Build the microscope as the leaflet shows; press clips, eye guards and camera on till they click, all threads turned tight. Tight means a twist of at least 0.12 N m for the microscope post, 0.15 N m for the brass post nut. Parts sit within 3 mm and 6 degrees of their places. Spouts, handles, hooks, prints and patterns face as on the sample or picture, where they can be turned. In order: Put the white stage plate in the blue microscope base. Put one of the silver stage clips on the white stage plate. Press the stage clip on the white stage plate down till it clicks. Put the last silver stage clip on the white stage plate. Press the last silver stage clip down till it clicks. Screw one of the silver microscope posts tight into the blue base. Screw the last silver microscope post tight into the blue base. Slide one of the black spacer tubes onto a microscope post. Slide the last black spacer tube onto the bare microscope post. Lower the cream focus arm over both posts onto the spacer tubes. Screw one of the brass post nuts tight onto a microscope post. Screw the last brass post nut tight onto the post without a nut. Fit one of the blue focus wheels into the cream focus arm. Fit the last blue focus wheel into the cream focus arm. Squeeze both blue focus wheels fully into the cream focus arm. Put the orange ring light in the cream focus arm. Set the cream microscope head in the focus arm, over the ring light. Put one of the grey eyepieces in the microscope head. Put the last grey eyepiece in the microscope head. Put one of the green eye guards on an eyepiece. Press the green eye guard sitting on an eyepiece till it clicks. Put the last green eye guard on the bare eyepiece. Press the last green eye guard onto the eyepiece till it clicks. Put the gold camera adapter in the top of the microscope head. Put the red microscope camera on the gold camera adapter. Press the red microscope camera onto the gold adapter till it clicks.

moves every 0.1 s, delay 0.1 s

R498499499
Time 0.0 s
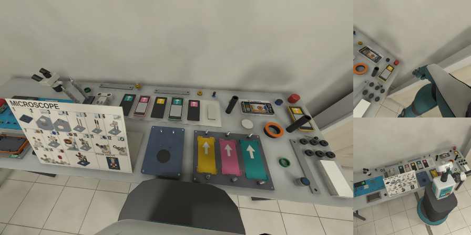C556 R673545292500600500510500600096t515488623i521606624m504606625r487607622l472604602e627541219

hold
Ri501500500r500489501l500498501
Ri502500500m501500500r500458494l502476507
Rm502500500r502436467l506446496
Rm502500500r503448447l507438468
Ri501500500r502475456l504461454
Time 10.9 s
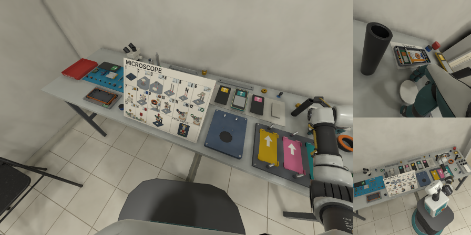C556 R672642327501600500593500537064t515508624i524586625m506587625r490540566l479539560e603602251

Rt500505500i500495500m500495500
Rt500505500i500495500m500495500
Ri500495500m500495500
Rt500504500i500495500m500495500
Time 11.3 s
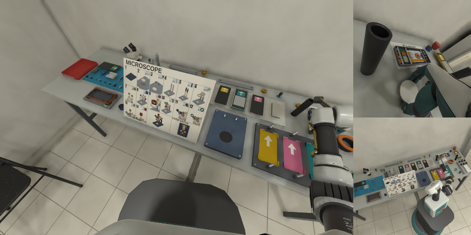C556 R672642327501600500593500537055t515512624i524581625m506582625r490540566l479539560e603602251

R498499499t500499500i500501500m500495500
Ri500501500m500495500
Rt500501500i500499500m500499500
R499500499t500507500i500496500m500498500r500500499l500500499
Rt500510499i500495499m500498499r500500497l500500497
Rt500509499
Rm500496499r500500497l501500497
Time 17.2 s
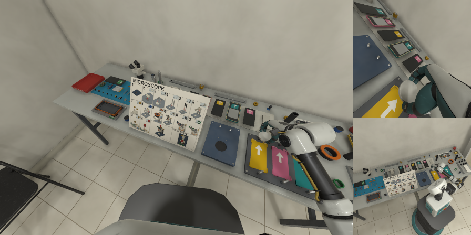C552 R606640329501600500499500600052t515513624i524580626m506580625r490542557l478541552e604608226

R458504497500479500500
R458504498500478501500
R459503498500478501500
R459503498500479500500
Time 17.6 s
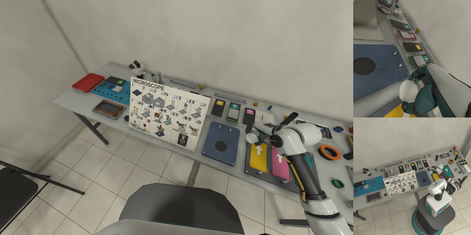C552 R592642328501600500474500597052t516513624i524580626m506580625r490542557l478541552e598614228

R458504497500479500500
R459504497500479500500
R459504497500479500500
R459503497500479500500
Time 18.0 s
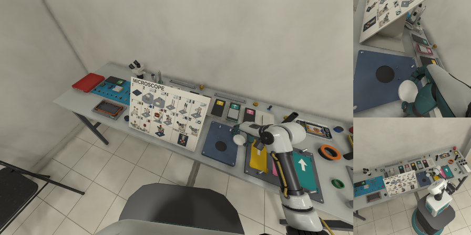C552 R575645327501600501445500584052t516513624i524580626m506580625r490542557l478541552e584623234

R461503498500481500500
R466503498500483500500
R473502498500486500500
R480501498499489500500
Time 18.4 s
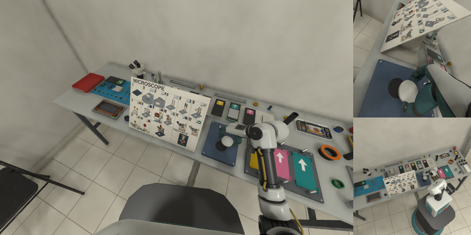C552 R562646326501600501426500568052t516513624i524580626m506580625r490542557l478541552e570628240

R489499499t499507500
hold
hold
hold
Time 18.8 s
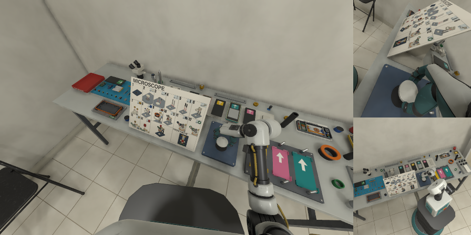C552 R558647326501600500422500562052t515513625i524580626m506580625r490542557l478541552e567629241

hold
hold
R499499500
Rt501508499
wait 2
R500508498500499501500
R501516497
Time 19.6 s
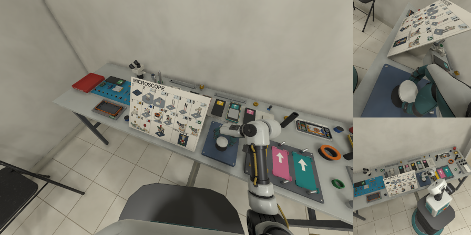C552 R558647326500600500422500562052t515513624i524580626m506580625r490542557l478541552e568629241

R502520496500499501500
R501514497501499501500
R500508498
hold
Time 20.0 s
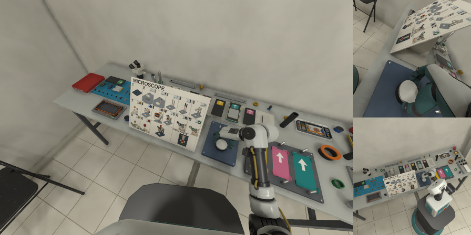C552 R559654325499600501421499561052t515513624i524580626m506580625r490542557l478541552e568629238

hold
hold
hold
R499499499503500498500
R499500499505500496500
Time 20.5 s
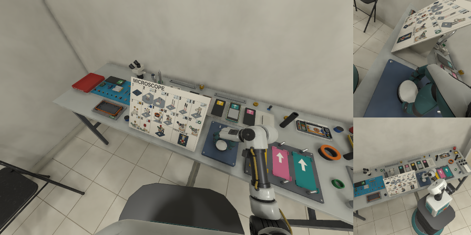C552 R559654325499600501421498561052t515513624i524580626m506580625r490542557l478541552e568629237

R499501498504500496500i500495499m500496499
R499501499t500505500i500496500m500495500
R499501500i500496500
R499501500m500496500
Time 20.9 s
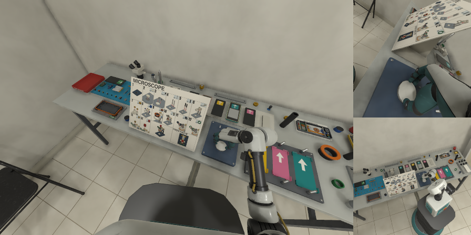C552 R559655325502600505421499561040t515520624i524575625m506576625r490542557l478541552e566630236

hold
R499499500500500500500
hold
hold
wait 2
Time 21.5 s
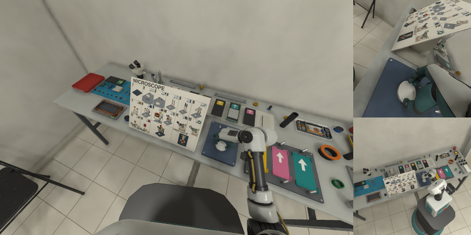C552 R559655325502600505421499561037t515521624i524573625m506572625r490542557l478541552e566630236

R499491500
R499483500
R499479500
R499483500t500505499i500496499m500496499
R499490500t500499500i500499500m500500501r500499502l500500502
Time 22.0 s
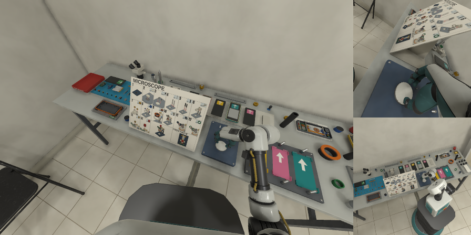C552 R559650325502600506421498561034t515523624i524572625m506572625r490542557l478541552e568630237

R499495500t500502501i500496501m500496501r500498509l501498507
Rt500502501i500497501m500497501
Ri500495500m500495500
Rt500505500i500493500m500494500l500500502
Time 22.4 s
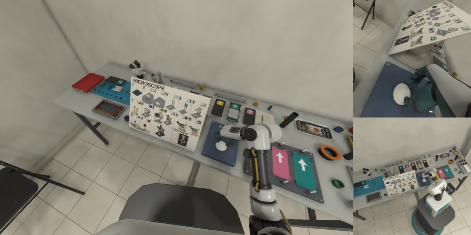C552 R559648325502600505421499561027t515526625i524568626m506568625r490540565l479539559e568629238

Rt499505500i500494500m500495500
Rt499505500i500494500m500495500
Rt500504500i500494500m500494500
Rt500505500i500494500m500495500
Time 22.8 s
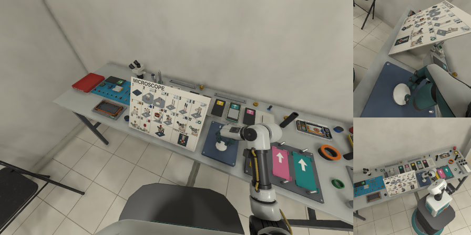C552 R559648325502600505421499561016t515531625i524561626m506563625r490540566l479539560e568629238

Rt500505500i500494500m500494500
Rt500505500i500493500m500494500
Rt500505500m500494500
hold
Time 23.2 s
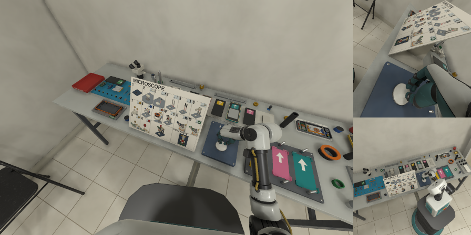C552 R559648325502600505421499561002t515537625i524554626m506555626r490540566l479539560e568629238

Rt500495502i501509502m499494496
Rt499477503i499529503m499487481
Rt500464501i494545500m499487462
Rt501461498i494539498m501495459
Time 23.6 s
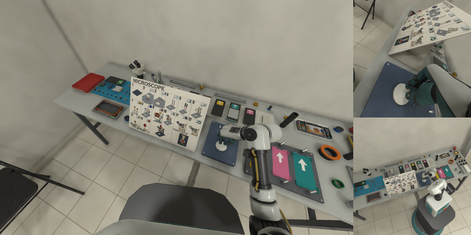C552 R559648325502600505421499561014t515526627i524567629m505542614r490540566l479539560e568629238

Rt501470496i493529495m501504469
Rt500481496i495515495m501505486
hold
Rm500501498
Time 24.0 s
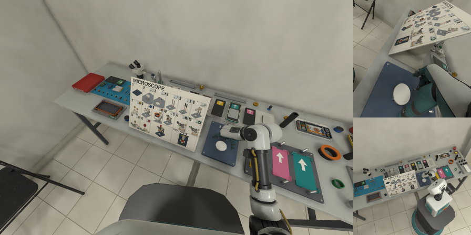C552 R559648325502600505421499561067t515490624i516602625m506543575r490540566l479539560e568629238

hold
hold
hold
R499483500t500506501i500498500
R499466500t500517501i500489500
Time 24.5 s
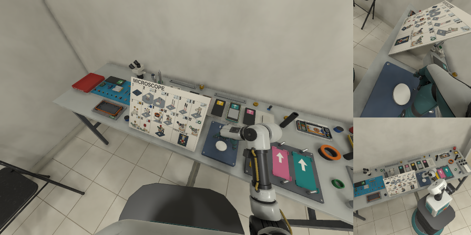C552 R559647325502600505421499561068t515489623i515600625m506544574r490540566l479539560e569629238

R499449500t500516501
R498443499t500513500
R499439499t500512500i500492499
R500440501500502500500t500514500i500488500
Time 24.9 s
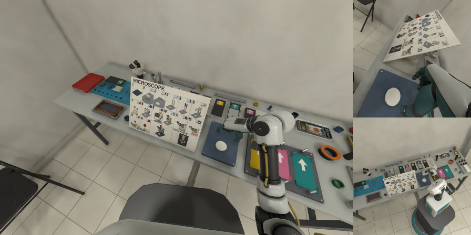C552 R559626325503600506421498561044t515507624i515589625m506544574r490540566l479539560e576625247

R503449505500507500500t500513500i500487500
R507461510500514501500t500510500i500488500
R510478513499519501500t500508500i500489500
R512490515500521501500t500499500i500498500
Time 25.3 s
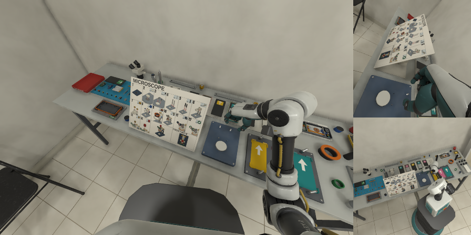C552 R561611328503600505431498572022t515521624i515573625m506543574r490540566l479539560e580620256

R512497516500521500500t501504499i501493499m500500498r500500498l500500498
R512499516501521500500t500503500i500497500m500500501r499500500l500500499
R512498516501521500500m500500501l501500500
R513499515500522500500t500499500i500501500r500500501l500500501
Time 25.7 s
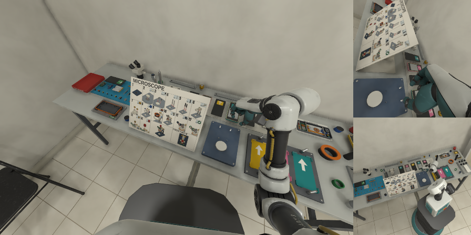C552 R567611334503600505454497589016t515525624i515569625m506543574r490540566l479539559e574621259

R513498515500522500500t500504499i500495499m500500499r500500499l500500499
R512499515500521499500t500499500i499500500m500501500r501500500l500500501
R512498515501521499500t500504500i500496500m500500499r500500499l501500500
R512498515501521499500t500506499i500495499m500500497r500500497l501501498
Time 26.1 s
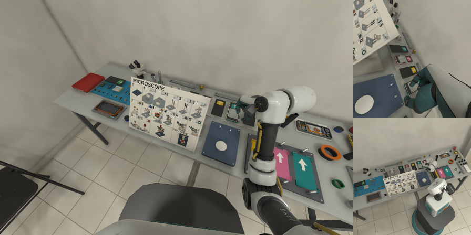C552 R572611340504600503481497598015t515525624i515567625m506544574r490540565l479539560e565622265

R513498515501522500500i501494499l501500497
R512498515500522500500t500498500i500503500m500500502r500500501l500500501
R512499515500521500500m500500502r500500502l500500502
R512498516500521500500t500495501i499505501m500500502l500500502
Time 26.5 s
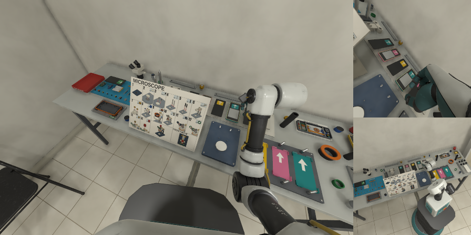C552 R577611346504600503506497600010t515529623i516565625m506543573r490540564l479539558e560621269

R513498515500521500500m500500501r500500501
R512498515501522500500r500500501
R513498515501522499500
R512499515501521499500
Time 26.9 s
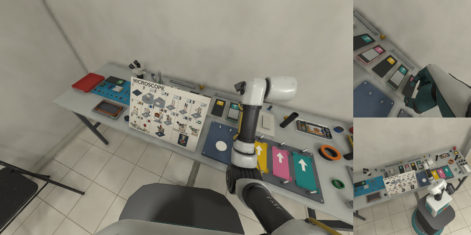C552 R582611353504600502537497593015t515525624i515568625m506543574r490540566l479539559e554617275

R513498515500521500500
R512499515500521500500
R512498516500521500500
R512498515501521500500
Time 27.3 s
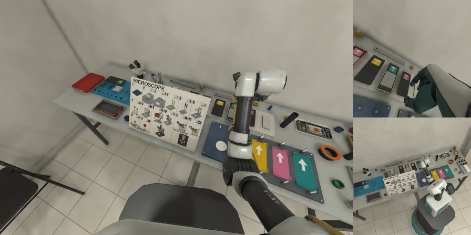C552 R587611358504600500558497581015t515525624i515568625m506543574r490540566l479539559e552614279

R513497515501522500500
R513498515501522500500
R512498514500520500500
R510498512500518500500
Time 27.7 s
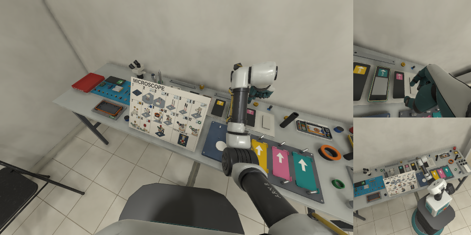C552 R592611364504600500579497561015t515525624i515568625m506543574r490540566l479539559e552609286

R508498509500514500500
R506498506500510499500
R503498503500505499500
hold
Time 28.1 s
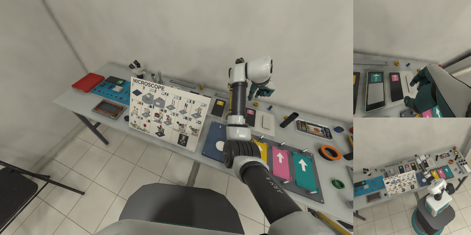C552 R596611368504600499589497546015t515525624i515568625m506543574r490540566l479539559e552603290

R498498500501501500500
hold
hold
R499498499
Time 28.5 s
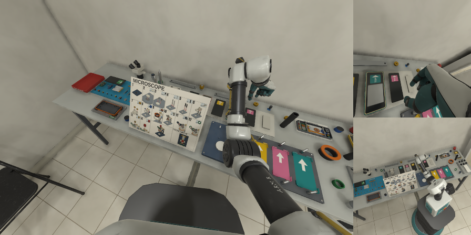C552 R596611368504600500589497545015t515525624i515568625m506543574r490540566l479539559e552603291

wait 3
R499497498
hold
R499498499
hold
hold
B500502500
B501507499
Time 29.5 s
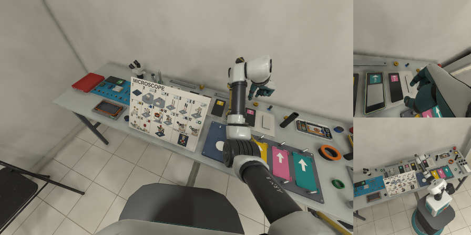C552 R596610368504600500589497545015t515525624i515568625m506543574r490540566l479539559e552603291

B503514497
B505522495
B507530493
B508537492
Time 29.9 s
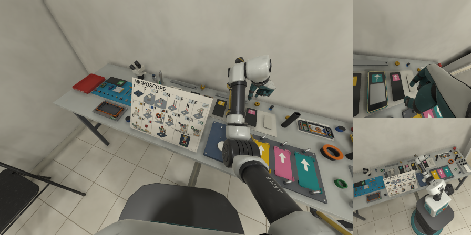C552 R595610368504600500589497545015t515525624i515568625m506543574r490540566l479539559e549603292

B510543491
B511549489
B513556488
B513560487
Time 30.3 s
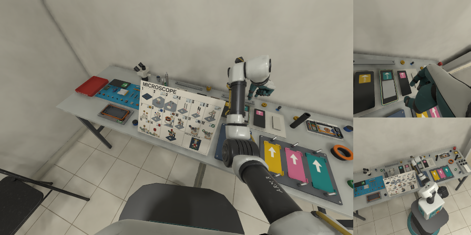C552 R595610368504600500589497545015t515525624i515568625m506543574r490540566l479539559e551603291

B515564486
B516567485
B516571485
B516572484
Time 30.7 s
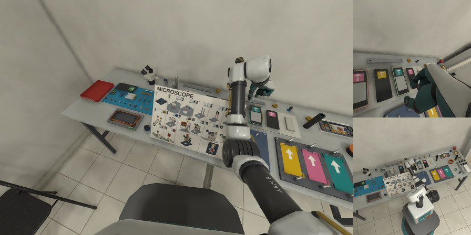C552 R595610368504600500589497545015t515525624i515568625m506543574r490540566l479539559e548603292

B517573484
B517574484
B517573484
B516572484
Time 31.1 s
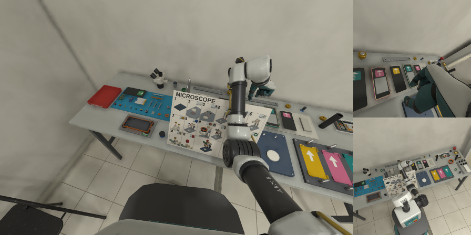C552 R596610368504600500589497545015t515525624i515568625m506543574r490540566l479539559e549603292

B516569485
B515566486
B514562486
B513557487
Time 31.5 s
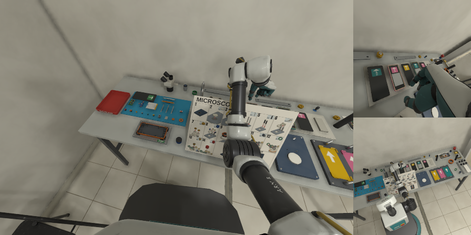C552 R596610368504600500589496545015t515525624i515568625m506543574r490540566l479539559e553603291

B512552488
B511547490
B509541491
B507534493
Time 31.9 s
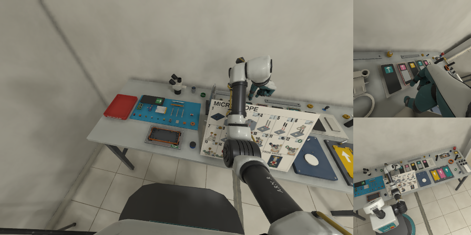C552 R596610368504600500589497545015t515525624i515568625m506543574r490540566l479539559e551603291

B505527494
B504519496
B503512497
hold
